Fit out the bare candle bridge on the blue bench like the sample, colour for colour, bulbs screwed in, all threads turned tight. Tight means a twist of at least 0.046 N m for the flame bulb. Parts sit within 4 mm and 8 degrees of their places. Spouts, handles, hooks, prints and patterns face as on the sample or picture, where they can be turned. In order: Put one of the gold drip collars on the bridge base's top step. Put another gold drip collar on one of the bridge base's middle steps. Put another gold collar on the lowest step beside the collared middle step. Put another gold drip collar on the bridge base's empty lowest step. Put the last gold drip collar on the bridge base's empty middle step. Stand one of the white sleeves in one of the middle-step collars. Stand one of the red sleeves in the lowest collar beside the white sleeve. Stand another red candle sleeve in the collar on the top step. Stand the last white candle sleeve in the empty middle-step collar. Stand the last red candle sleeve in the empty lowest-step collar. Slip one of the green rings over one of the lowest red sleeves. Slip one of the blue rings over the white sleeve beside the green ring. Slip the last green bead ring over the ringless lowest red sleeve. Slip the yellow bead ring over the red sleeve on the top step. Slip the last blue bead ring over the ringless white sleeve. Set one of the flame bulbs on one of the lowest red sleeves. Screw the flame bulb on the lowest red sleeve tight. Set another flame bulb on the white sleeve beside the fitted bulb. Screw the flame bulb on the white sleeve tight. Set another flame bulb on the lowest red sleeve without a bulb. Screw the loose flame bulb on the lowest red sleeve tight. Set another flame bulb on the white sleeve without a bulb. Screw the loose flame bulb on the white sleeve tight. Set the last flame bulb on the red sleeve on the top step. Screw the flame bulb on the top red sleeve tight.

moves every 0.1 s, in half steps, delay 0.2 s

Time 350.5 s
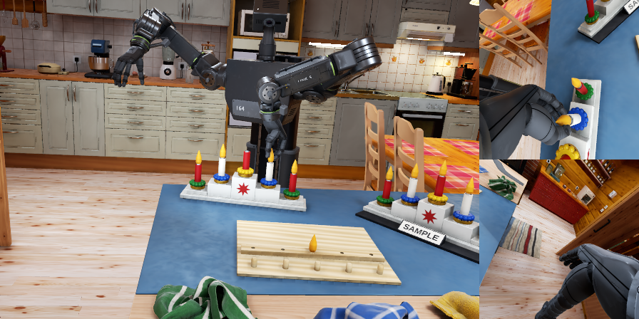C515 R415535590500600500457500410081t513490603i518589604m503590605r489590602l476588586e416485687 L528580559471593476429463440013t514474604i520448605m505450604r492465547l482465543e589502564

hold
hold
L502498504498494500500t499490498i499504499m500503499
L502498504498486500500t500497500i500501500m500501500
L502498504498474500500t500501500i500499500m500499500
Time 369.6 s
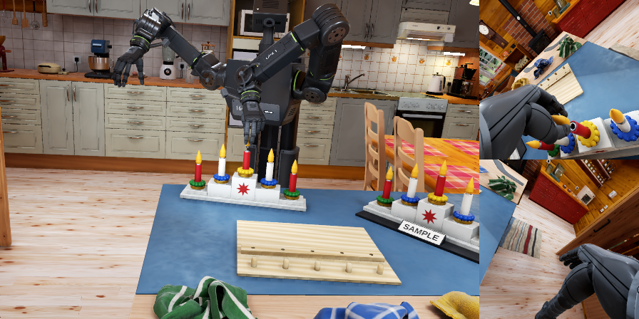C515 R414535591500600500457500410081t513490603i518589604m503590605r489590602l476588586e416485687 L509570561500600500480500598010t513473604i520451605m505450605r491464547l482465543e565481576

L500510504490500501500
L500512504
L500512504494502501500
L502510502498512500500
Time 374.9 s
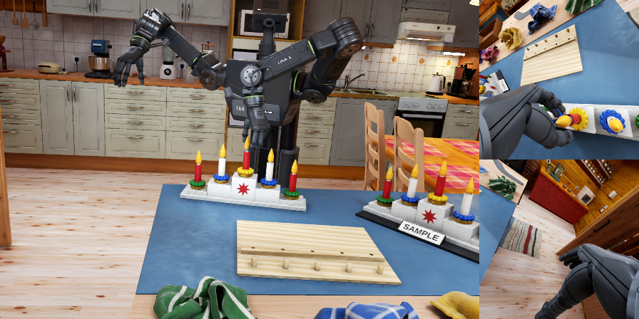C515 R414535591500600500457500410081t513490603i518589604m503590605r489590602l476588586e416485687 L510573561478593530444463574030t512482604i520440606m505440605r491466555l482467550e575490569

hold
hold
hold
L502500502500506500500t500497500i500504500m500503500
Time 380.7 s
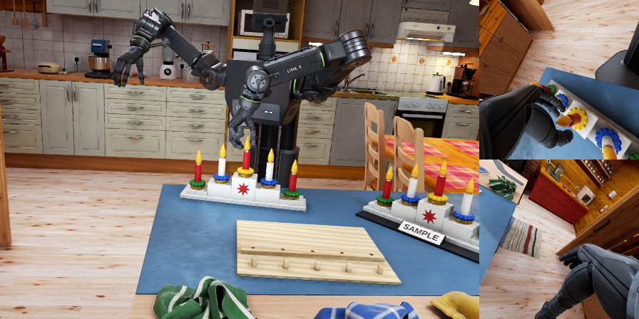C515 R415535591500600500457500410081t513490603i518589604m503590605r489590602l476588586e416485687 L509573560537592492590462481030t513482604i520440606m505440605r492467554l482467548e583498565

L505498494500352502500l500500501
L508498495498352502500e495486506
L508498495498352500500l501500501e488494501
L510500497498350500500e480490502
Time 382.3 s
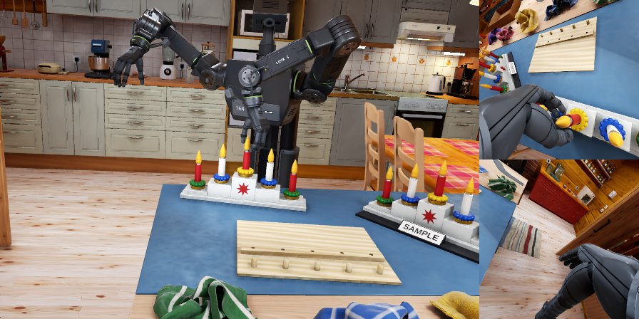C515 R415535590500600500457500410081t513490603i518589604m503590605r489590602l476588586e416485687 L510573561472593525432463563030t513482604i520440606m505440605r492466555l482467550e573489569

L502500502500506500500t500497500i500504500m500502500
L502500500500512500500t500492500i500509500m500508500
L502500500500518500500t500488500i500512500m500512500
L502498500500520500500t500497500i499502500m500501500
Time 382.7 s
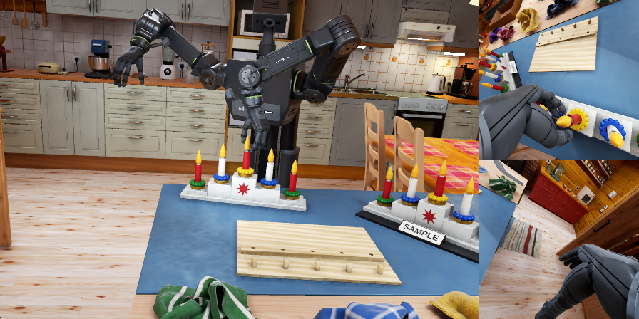C515 R415535591500600500457500410081t513490603i518589604m503590605r489590602l476588586e416485687 L510573561473593526432463563027t513481604i520441606m505440605r492466555l482467550e573489569

L502498500500522500500t501494498i499502499m500500499r500500499l500500499
L502500500500526500500t501490496i498503498m500500498r500500497l500500498
L500500498500544500500t501488496i499505498m500504498
L500500498500566500500t501487496i499506498m500505498l500500498e518508495
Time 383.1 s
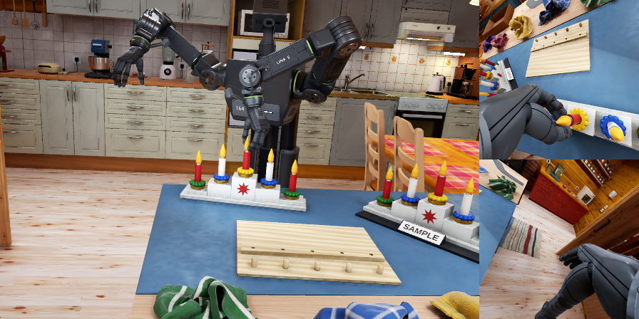C515 R414535591500600500457500410081t513490603i518589604m503590605r489590602l476588586e416485687 L510573561476593528439463570017t513476604i520447605m505446605r492466555l482467549e574489569

L498500496500596500500r500500498l500500498
L496500496500622502500r500500498
L494498497500638502500r500500498l501499498e539530487
L492498499500646502500r500500498
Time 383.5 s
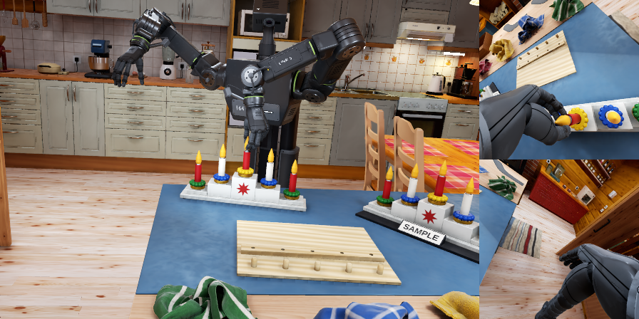C515 R414535591500600500457500410081t513490603i518589604m503590605r489590602l476588586e416485687 L510573561491593537477462590014t513474604i519448605m506448603r492466551l482467546e578492568

L492498501498648502500r500500498l500499498e535534487
L492498503498650500500e531538485
L492498505498650502500r500499498l500500498e525538486
L493500507500650500500
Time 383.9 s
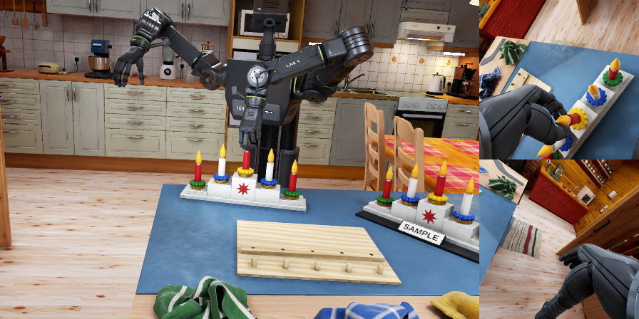C515 R415535590500600500457500410081t513490603i518589604m503590605r489590602l476588586e416485687 L510573560519593532547462580014t512474604i519448605m506448604r492466549l482466544e584497566

L495500506500650502500
L495498508500652502500
L497498510500652502500r499499499l500499500e494548480
L499498510500652502500e487540483
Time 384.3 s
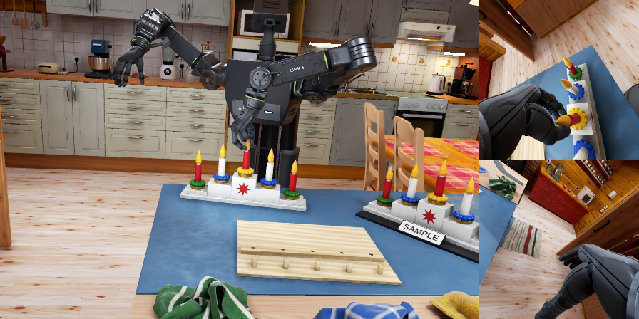C515 R415535590500600500457500410081t513490603i518589604m503590605r489590602l476588586e416485687 L509573560536593512587462530014t512474604i519448605m506448603r492465548l482466543e586502564

L501500512500650500500e481536484
L503500512500650500500e473536484
L505500512500652500500e465512491
L507500511502652500500e460484499
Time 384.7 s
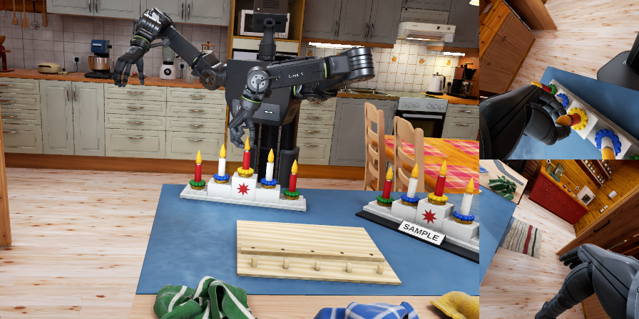C515 R415535590500600500457500410081t513490603i518589604m503590605r489590602l476588586e416485687 L509573561533593483582462458014t513474604i520448605m506448603r491465547l482465543e585509561

L509498509500652500500e453454510
L509498509500652500500e451444516
L511498507500650500500e451444518
L512498505500648498500e454444522
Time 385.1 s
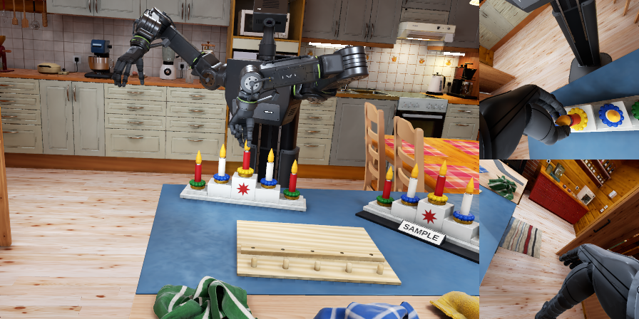C515 R415535590500600500457500410081t513490603i518589604m503590605r489590602l476588586e416485687 L509573561510593464526463411014t513474604i520448605m506448603r491465547l482465543e580508560

L510498503500630498500e460450521
L510498503500608498500e466452523
L508498501500572498500e475466516
Le483478511
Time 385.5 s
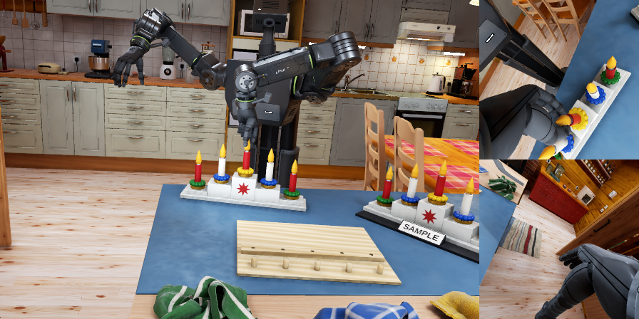C515 R415535590500600500457500410081t513490603i518589604m503590605r489590602l476588586e416485687 L509573562480593468453462420014t513474604i520448605m506449603r491465547l482465543e573498564

hold
hold
hold
hold
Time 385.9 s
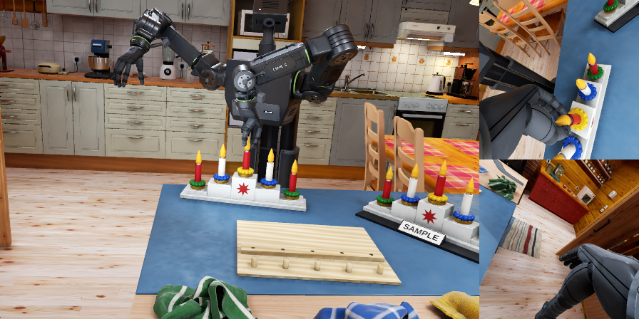C515 R415536590500600500457500410081t513490603i518589604m503590605r489590602l476588586e416485687 L509573562476593472440463429014t513474604i520448605m506449603r491465547l482465543e571495565

L502498504500494500500t501491498i500504499
L502498504500488500500t500497500i500501500m500501500
L502500504500476500500t500501500i500499500m500499500
L500500504498462500500t500501500i499499500m500498500
L498500504498442500500t500501499i500498500m500497500e500494502
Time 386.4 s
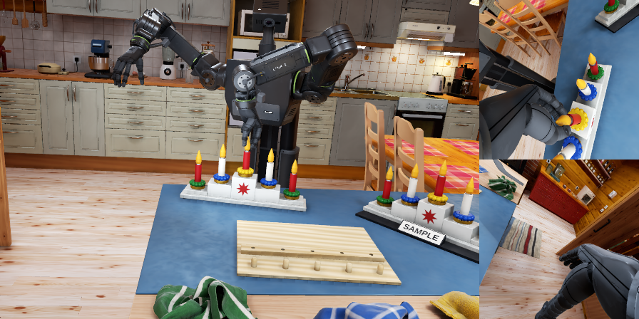C515 R415535590500600500457500410081t513490603i518589604m503590605r489590602l476588586e416485687 L509573562476593472441463428014t513475604i520448605m506449603r491465547l482465543e571495566

L496498502500420500500t500502499i500497500m500497500
L496498502500394500500t500504500i500494500m500495501r500500501l500501501
L494498501500374500500t500505500m500495501r500502503l500500502e525516492
L494498499500362500500t500503500i500496500m500495501r500501505l500502504e537528487
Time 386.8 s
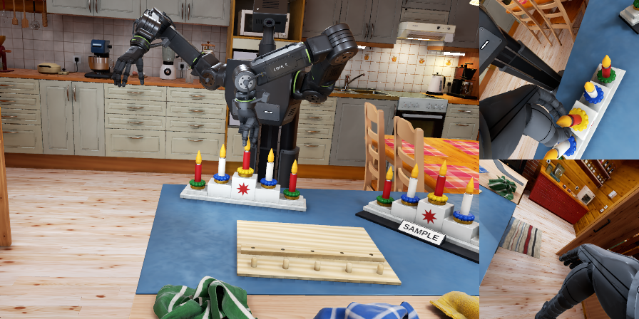C515 R414535591500600500457500410081t513490603i518589604m503590605r489590602l476588586e416485687 L509573562485593466462463416019t513477604i520446605m506446603r491465547l482465543e571494566

L494500497500356502500t500502500m500497501r500501503l500501503e543536484
L494500495500352502500m500498501r500500502l501502503
L496500494500352502500i500499500r500500502l501501503e536512497
L496498494500352502500e532502501
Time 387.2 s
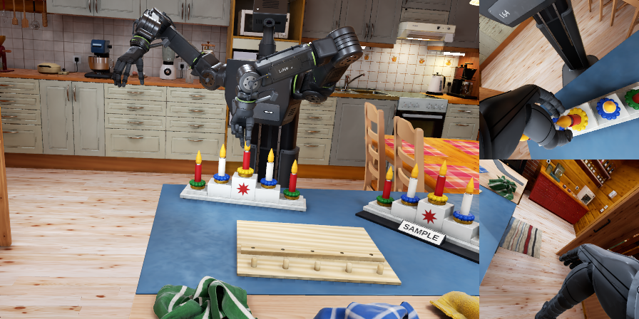C515 R415535591500600500457500410081t513490603i518589604m503590605r489590602l476588586e416485687 L509573561511593464525462411028t512481604i520440605m506441604r491466551l482466546e575497565

L498498494500352502500r500500502e532504501
L499498492500352502500r500500502l500500501e528504502
L501498492500350502500l500500501e524502504
L503498492500350502500e518500504
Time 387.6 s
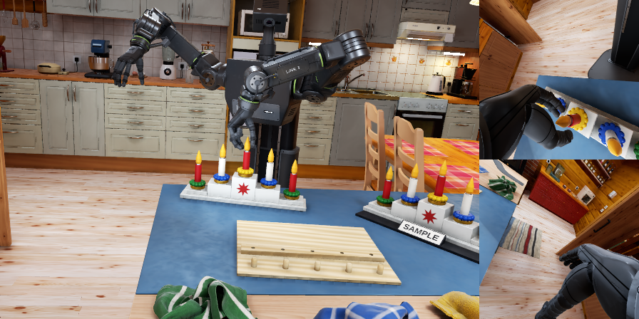C515 R415535591500600500457500410081t513490603i518589604m503590605r489590602l476588586e416485687 L509573561533592481581462456030t512482604i520440605m506440605r491466553l482467549e581498565

L505498494500350502500r500500501e514502503
L505498494500352502500
L507498493500352502500e496492502
L510498495500352502500e488490503
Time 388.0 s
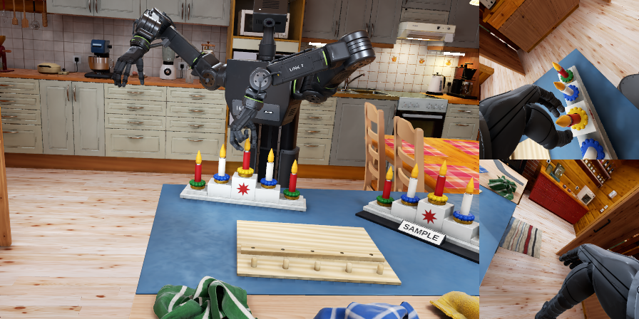C515 R415535590500600500457500410081t513490603i518589604m503590605r489590602l476588586e416485687 L509573560535592514585462536030t512482604i520440605m506440605r491466555l482467550e585498565

L510500497498350500500
L512500499498350500500
L510500501498350500500
L510498503498350500500e453464516
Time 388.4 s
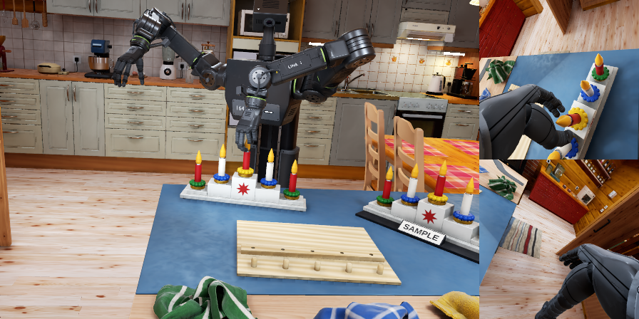C515 R415535590500600500457500410081t513490603i518589604m503590605r489590602l476588586e416485687 L510573560518592534543462582030t512482604i520440605m506440605r491466555l482467550e584497566

L510498505498354500500e449460518
L510498505498368500500e453464518
L508498505498390500500e461476513
L506498505500426498500
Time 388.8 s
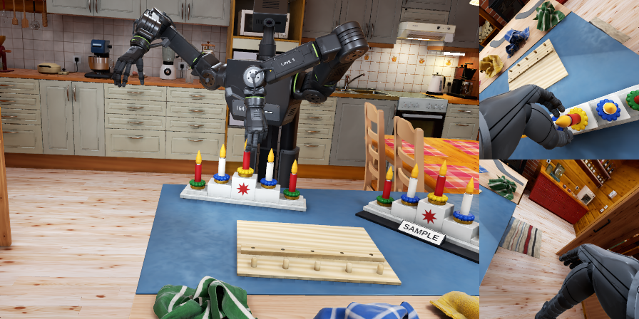C515 R415535590500600500457500410081t513490603i518589604m503590605r489590602l476588586e416485687 L510573560488593536471462588030t512482604i520440605m506440605r491466555l482467550e578492568

L504498504
L504498502500482500500
hold
L502500502
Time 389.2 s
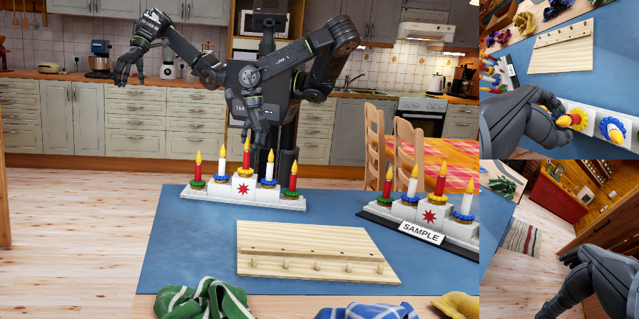C515 R414535591500600500457500410081t513490603i518589604m503590605r489590602l476588586e416485687 L510573561473593526433463564030t512482604i520440605m506440605r491466555l482467550e573489570

hold
hold
L502500500500506500500t500498500i500502500m500503500
L502498500500512500500t500493500i500508500m500508500
L502498500500516500500t500489500i500511500m500511500
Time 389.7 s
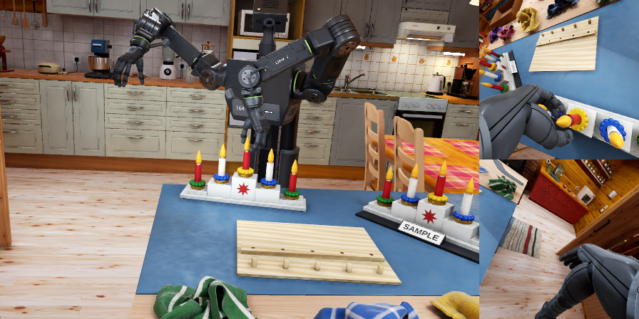C515 R415535591500600500457500410081t513490603i518589604m503590605r489590602l476588586e416485687 L510573561472593525432463563030t512482604i520440605m506440605r491466555l482467550e573489570

L502498500500520500500t500489500i500510500m500505500
L502500500500522500500t500499500i500505500m500505500
L502500500500526500500t500499499i500501499m500501499
L500500498500544500500t501493497i499503498m499504498r500500499l500500499
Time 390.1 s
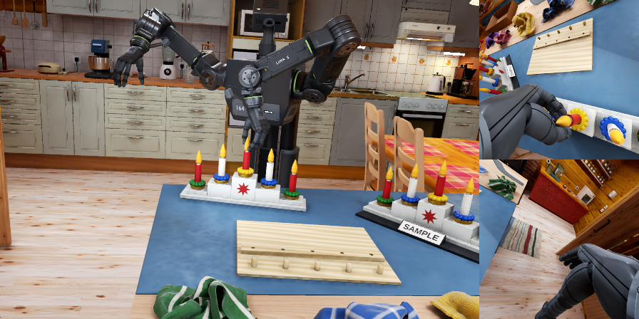C515 R415535591500600500457500410081t513490603i518589604m503590605r489590602l476588586e416485687 L510573561474593527436463567015t512476605i520448606m506449605r491466555l482467550e573489569

L498500498500566500500t502487496i499505498m499505498r500500497l501500498
L496500498500598500500t501486496m499505498e527516492
L494500499500622502500t501489497m500504498l501500498
L494500499500638502500t501492498i499504499m500504498r500500498l501500498
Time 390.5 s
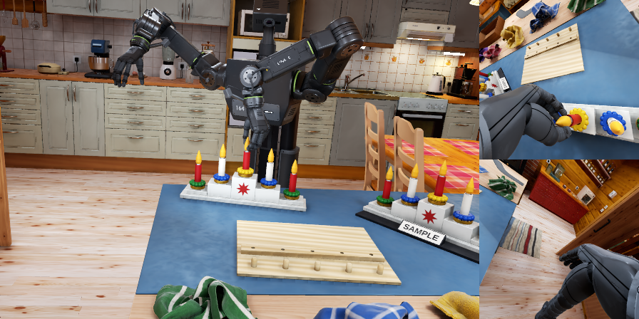C515 R415535591500600500457500410081t513490603i518589604m503590605r489590602l476588586e416485687 L510573560483593533456463582014t513475604i520449605m505450605r491466554l482467549e576491568

L492500499500646502500r500500498e539532487
L492498501500648500500t501491498i499505499r500500498l500500498
L490498503498650500500t500489497i499506498m500505498r500500498l500500498
L492498505498650500500t500488497r500500498
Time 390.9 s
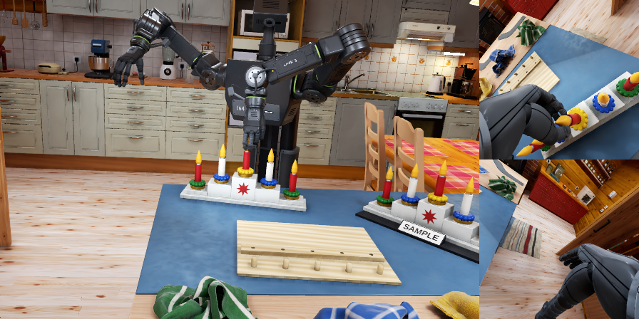C515 R415535590500600500457500410081t513490603i518589604m503590605r489590602l476588586e416485687 L510573560505593538513462592013t513475604i520448605m505450605r492466552l483467547e581494567

L493500507500650502500r500500498l500499498e519544482
L495500508500650502500r500499498e511544483
L497500510500650502500e502544482
L499500512500650502500e494548480
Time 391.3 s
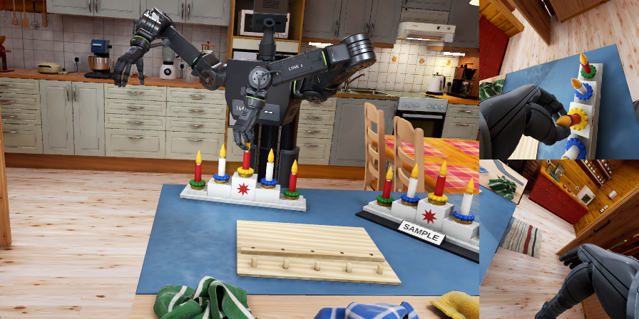C515 R415535590500600500457500410081t513490603i518589604m503590605r489590602l476588586e416485687 L509573560531593522575462555013t512475604i520449605m505450605r492466550l482467545e585500564

L501500512500652502500e488546481
L503500512500652500500e485540483
L505498512500652500500t501488496r500499499l500499499e477538484
L507500511500650500500e469516491
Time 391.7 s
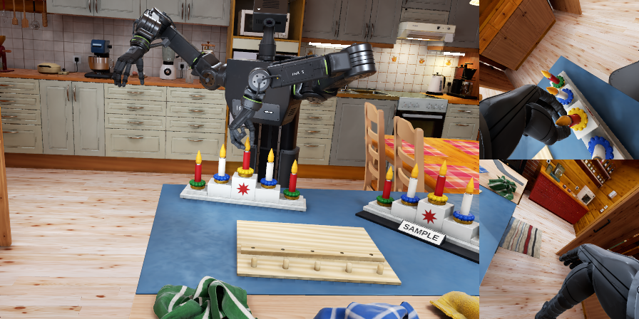C515 R415535590500600500457500410081t513490603i518589604m503590605r489590602l476588586e416485687 L509573561536593490589462475013t512475604i520449605m505450605r492466548l482466544e585509561

L507500509502652500500t501489497i499505499e462486499
L509500509502652500500t501488496r500499499l500499500e453454510
L511498507500652500500t501490497e451442516
L510498505500650500500t501488496e454440520
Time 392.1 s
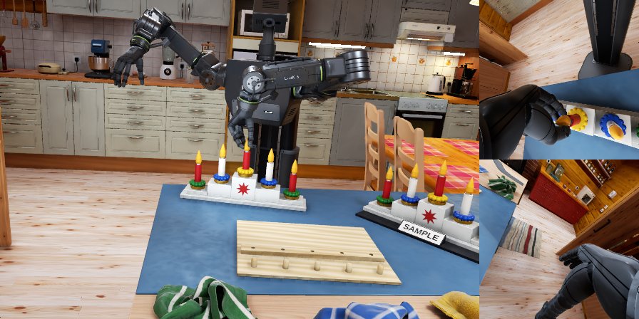C515 R415535590500600500457500410081t513490603i518589604m503590605r489590602l476588586e416485687 L509573561518593467543462418013t512475604i519449605m505450605r492465547l482465543e580508560

L512500503500646500500t501490497e456444522
L510498501500630500500t501488497e463454519
L508498499500608500500t500490497m500504498e471464516
L506498499500572500500t500488497e481476512
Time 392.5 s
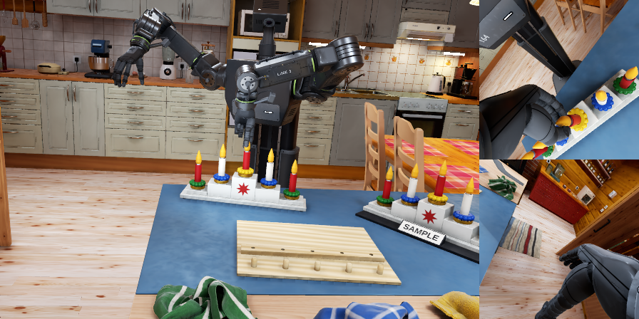C515 R415535591500600500457500410081t513490603i518589604m503590605r489590602l476588586e416485687 L509573562492593463480462410013t512475604i519449605m505451605r492464547l482465543e575501563

Lt500487496m500505498
Li499506498
hold
L502500502500502500500
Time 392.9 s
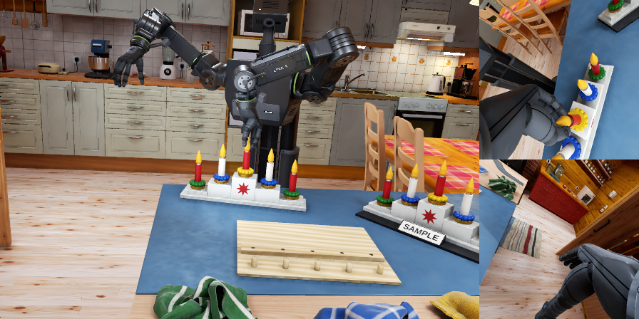C515 R415535590500600500457500410081t513490603i518589604m503590605r489590602l476588586e416485687 L510573562476593471441463428013t512475604i519449605m505451605r492464547l482465543e572497565

hold
hold
L502498502500494500500t500491497i500504498m500504498
L502498502498486500500t500497499i500501499m500501499
L500498504498476500500t500501500i500499500m500499500
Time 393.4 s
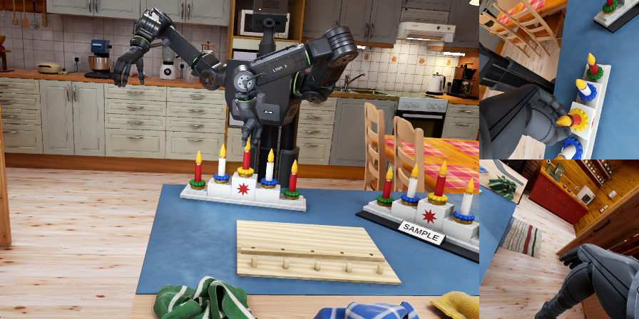C515 R415535590500600500457500410081t513490603i518589604m503590605r489590602l476588586e416485687 L510574562476593472440463429013t512475604i519449605m505451605r492464547l482465543e571496565

L500498504498464500500t500501500i499498500m500498500
L498498504500442500500t500502500m500498500e500494502
L496500502500420500500t500502500i500498500m500497500
L494500501500390502500t500505500i500493500m500493500r500501501l500501501
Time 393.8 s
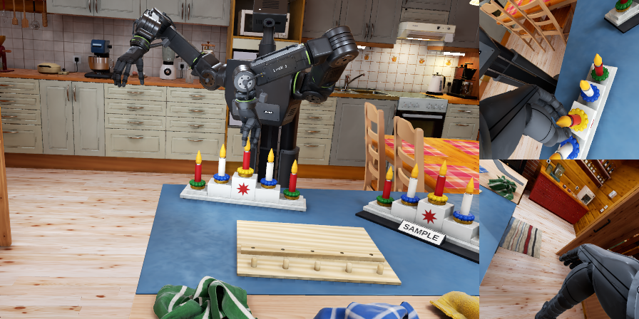C515 R415535591500600500457500410081t513490603i518589604m503590605r489590602l476588586e416485687 L510573562480593469449463422016t512477604i519447605m505450605r492464547l482465543e572496565

L492500501500368502500m500492500l500500502e522510496
L492498499500352502500t501503500i500494500r500502505l500501503e535524489
L494498497500344500500r500501504l501502504e541532487
L494498495502342500500m500498500l501502504
